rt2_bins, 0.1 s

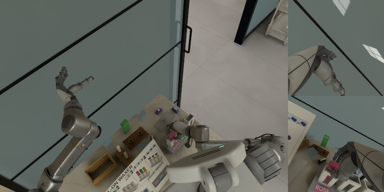R 492 -127 150, 16 25 -96, 92 32 23, 34, tips 15 26 133, 26 76 136, 7 76 135, -11 44 71. L 662 224 729, 71 -70 -8, -70 -71 -1, 104, tips 9 10 133, 25 -112 135, 7 -113 135, -11 -113 131. Base. Camera -34 181 1438, 55 -18 -82, -41 -91 -8

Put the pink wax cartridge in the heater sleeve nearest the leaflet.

0 128 128 134 128 128 128 138 128 126 128 128 130 128 128 130 128 128 128 128 128 128 128 128 128 128 0 128 128 128 128 128 128 128 128 128 128 128 128 128 128 128
